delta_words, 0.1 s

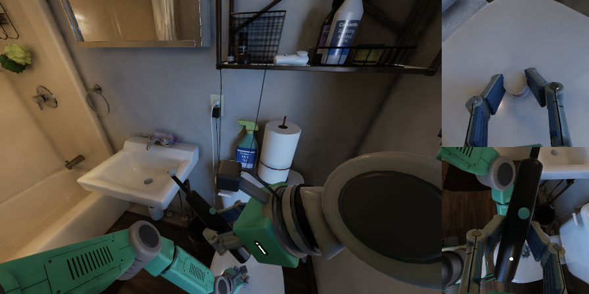R -4 250 151, -59 72 37, 53 0 85, 27. L 101 862 290, 57 69 44, 61 0 -79, 27. Base. Head 14 32. Camera 1357, 0 53 85, 100 0 0

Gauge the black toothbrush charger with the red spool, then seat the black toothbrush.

R right 0 close 27 L down 2 close 9 B500500500
